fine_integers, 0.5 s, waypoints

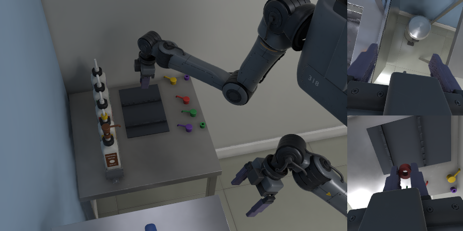R 263 -666 957, 13 -7 -99, -44 -90 1, 21. L 350 -3 1125, 47 -15 -87, -30 -96 0, 94. Base. Camera 864 371 2243, -36 -51 -78, -81 58 0
26261,-66564,95720,30126,-6900,2160,2139,34960,-273,112472,29321,-4443,7795,9400,0,0,0

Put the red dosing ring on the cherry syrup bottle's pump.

44163,-65576,105506,30754,-4640,2323,0,34967,-289,112472,29321,-4443,7789,9400,6,19,0
